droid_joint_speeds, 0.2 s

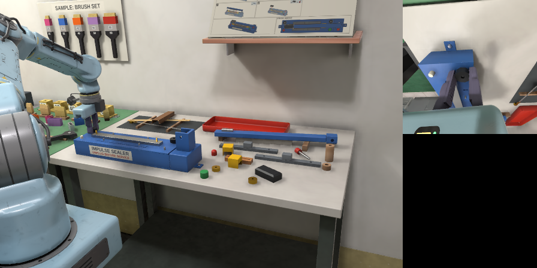R joints -56 64 -49 79 32 72 58, 592 305 67, 0 0 -100, 99 16 0, 25. Torso joints 527. Base. Camera -286 -529 454, 84 41 -35, 42 -90 -5

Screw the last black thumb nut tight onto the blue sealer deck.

[-0.20, 0.24, -0.54, 0.09, 0.41, 0.34, 1.72, 0.79, 0.004, 0.000, 0.000, 0.00]
